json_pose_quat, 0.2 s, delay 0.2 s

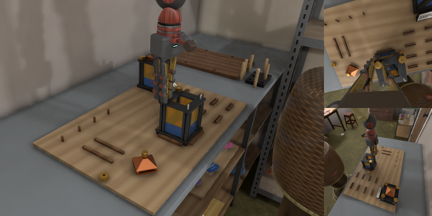R 468 289 159, 0 0 -100, -4 -100 0, 23. Camera -21 871 546, 56 -66 -50, -74 -67 5
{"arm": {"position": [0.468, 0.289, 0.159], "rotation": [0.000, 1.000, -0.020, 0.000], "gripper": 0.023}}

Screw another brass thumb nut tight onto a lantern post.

{"arm": {"rotation": [0.001, 0.897, -0.443, 0.000], "gripper": 0.016}}
